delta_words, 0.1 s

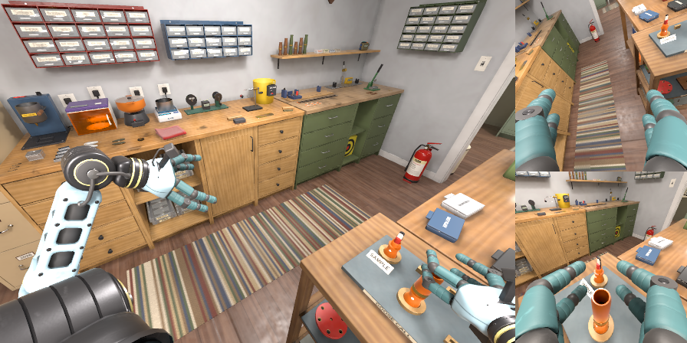R 386 399 240, 16 31 94, 99 0 -16, 39, tips 19 -27 131, 19 28 131, -19 28 131, -19 -27 131. L -145 313 409, 64 55 54, 41 35 -84, 112, tips 19 66 131, 19 -66 131, -19 -66 131, -19 66 131. Base. Camera 1446, 0 57 82, 100 0 0

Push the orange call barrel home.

R down 2 close 23t500512500i500487500m500488500r500512500 L right 0 tipaway 0 B500500500
